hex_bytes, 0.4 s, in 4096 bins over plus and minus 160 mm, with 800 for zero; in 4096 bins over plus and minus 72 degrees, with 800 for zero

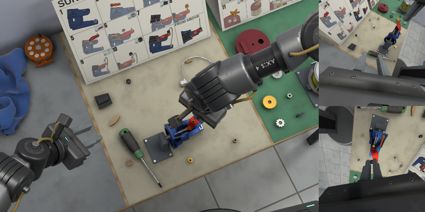R 95 1184 358, 1 100 1, -77 0 64, 8. L -179 1159 307, 53 71 47, 66 0 -75, 30. Base. Camera 1372, -1 95 31, 100 1 0

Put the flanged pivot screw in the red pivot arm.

83786A8D97FC8087CFFFF800800800800800800BA6800800800
